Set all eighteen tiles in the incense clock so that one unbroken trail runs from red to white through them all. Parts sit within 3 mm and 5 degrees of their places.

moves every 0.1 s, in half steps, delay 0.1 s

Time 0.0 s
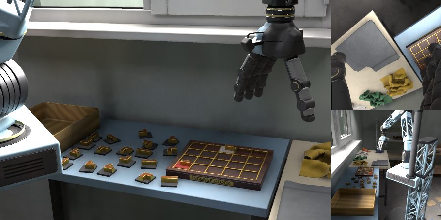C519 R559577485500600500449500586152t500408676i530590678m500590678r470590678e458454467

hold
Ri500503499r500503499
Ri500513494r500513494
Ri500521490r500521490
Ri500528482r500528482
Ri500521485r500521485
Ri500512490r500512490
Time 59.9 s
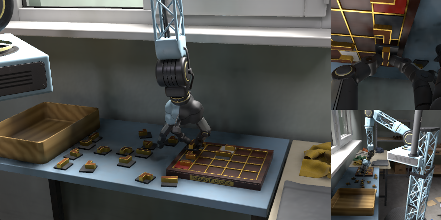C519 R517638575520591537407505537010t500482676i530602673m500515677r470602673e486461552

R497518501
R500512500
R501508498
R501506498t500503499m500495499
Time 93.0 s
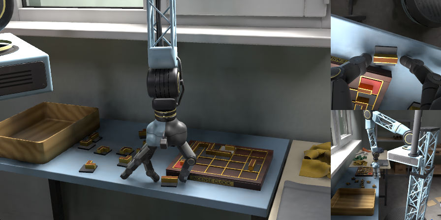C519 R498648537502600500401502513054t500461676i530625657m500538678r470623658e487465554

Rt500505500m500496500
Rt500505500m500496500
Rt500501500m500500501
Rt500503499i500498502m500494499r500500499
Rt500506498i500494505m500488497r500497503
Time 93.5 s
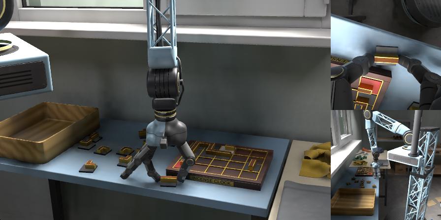C519 R498648537502600500401502513045t500466676i530625657m500535678r470623658e487465554

Rt500509497i500493506m500484495r500493506
Ri500492506r500492506
R501496498t500510498i500492506m500485496r500491507
R501484498i500492506r500493505
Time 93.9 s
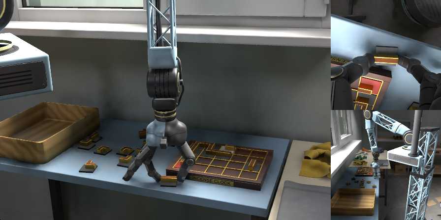C519 R498648537502600500401502513042t500466675i530617663m500532678r470615665e487465554

R504470500i500492505r500493505
R520454502500504500500i500492505r500496503
R540444503500508500500i500492505r500496502
R557452501500508500500i500492505r500499500
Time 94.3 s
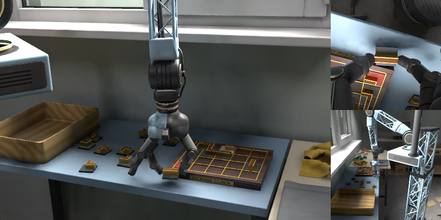C519 R500641537503600499401503515042t500467676i530608670m500532678r470608670e488458549

R563466503500510500500i500492505
R563474503500510500500
R571476505500510500500e538490408
R595488505502514501500e544510414
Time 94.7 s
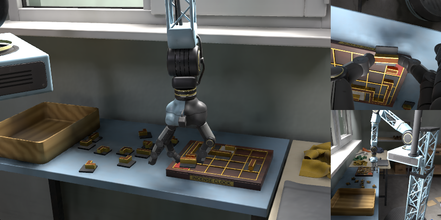C519 R514633538503600499403503522042t500467676i530599675m500532678r470602674e496450528

R616502508502518501500e550532418
R611514505502516501500e549544433
R590520504502512501500
R561518503501508498500
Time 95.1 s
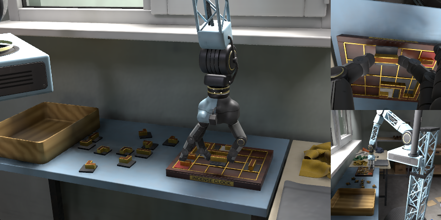C519 R536634539501600499406502533042t500467676i530599675m500532678r470602674e505456511

R537514503501506498500
hold
R503500499
hold
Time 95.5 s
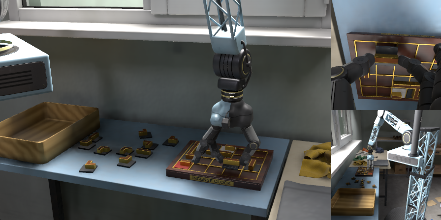C519 R543637539502600499407502536042t500467676i530599675m500532678r470602674e510461507

hold
R499508502499500497500
R501516503
R499524502499502497500
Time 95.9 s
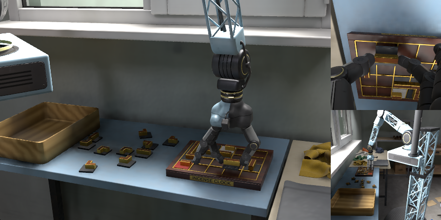C519 R543638539503600499407503536042t500467676i530599675m500532678r470602674e509461508

R500524500
R499520502
R500516500
R501510498
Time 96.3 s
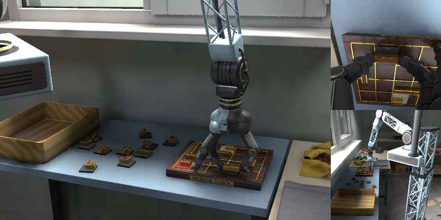C519 R543642540504600499407504537042t500467676i530599675m500532678r470602674e510465512

R500506500t500507498m500489497r500505497
Rt500502499m500496499r500502499
Rt500499500m500501500r500501500
hold
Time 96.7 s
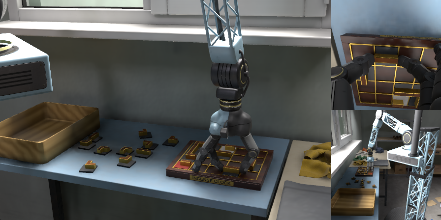C519 R543643540504600499407504537044t500466676i530599675m500533677r470603674e511466512

Rt500499500m500501500
Rt500499500m500501500r500499501
Rt500496500i500505497m500503500r500503498
Rt500494500i500506497m500505500r500504498
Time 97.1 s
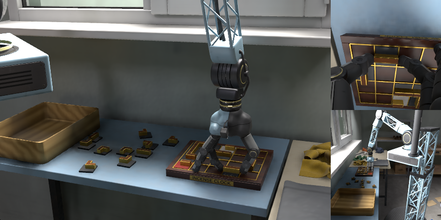C519 R543643540504600499407504537047t500464676i530599675m500534678r470603674e511466512

Rt500495500i500506496m500504500
Rt500497500i500506496m500501500r500507495
Ri500512492r500510493
Ri500515490m500500501r500511492
